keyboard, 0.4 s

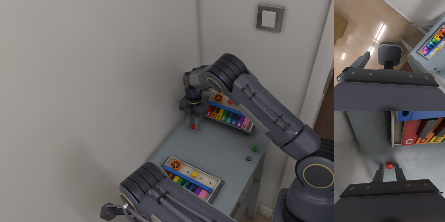R 8 882 852, -8 99 -12, 82 0 -57, 30. L -86 637 261, 0 100 0, 14 0 99, 110. Base. Camera 901, -8 68 73, 99 12 0

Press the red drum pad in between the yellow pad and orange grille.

R> x21
